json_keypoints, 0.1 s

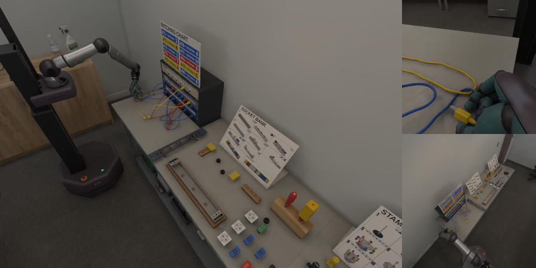R 566 -74 801, 24 -62 -75, -97 -13 -20, 11, tips 15 28 124, 15 65 125, 7 44 74, -10 40 66, -22 39 60. Base. Camera 161 -1588 1842, 40 59 -70, 84 -55 2
{"arm": {"points": [537.4, 0.5, 890.9, 581.6, -71.6, 804.3, 551.2, -75.8, 797.9], "thumb": [15.2, 28.1, 124.0], "index": [15.1, 65.2, 125.4], "middle": [6.6, 43.8, 74.1], "ring": [-9.9, 40.3, 66.0], "little": [-21.7, 39.1, 59.7]}, "base": [0.0, 0.0, 0.000]}

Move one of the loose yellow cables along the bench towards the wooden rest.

{"arm": {"points": [536.7, -3.9, 885.7, 581.3, -75.7, 799.0, 550.4, -80.0, 792.5], "thumb": [15.3, 27.8, 124.0], "index": [14.9, 65.0, 125.1], "middle": [6.6, 43.7, 74.2], "ring": [-9.9, 40.3, 66.1], "little": [-21.5, 39.1, 59.8]}, "base": [0.0, -0.2, 0.000]}
